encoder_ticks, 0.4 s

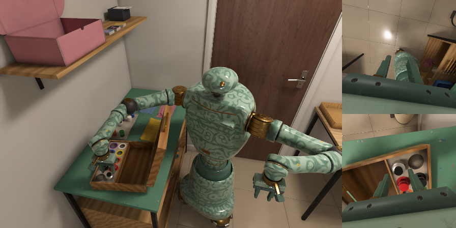R joints 104 38 -96 62 -120 105 -39, 637 -322 890, 0 -1 -100, 51 -86 1, 46. L joints 120 91 -98 136 138 -120 108, 344 370 947, 0 0 -100, 37 -93 0, 41. Torso joints 235. Base. Camera 944 355 1750, -63 -50 -60, -61 79 -2
3231,2477,955,2752,683,3238,1599,46,3418,3079,934,3593,3617,686,3275,41,235,0,0,2048

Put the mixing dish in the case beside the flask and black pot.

3270,2609,937,2904,682,3259,1543,46,3418,3079,934,3593,3617,686,3274,41,235,0,0,2048
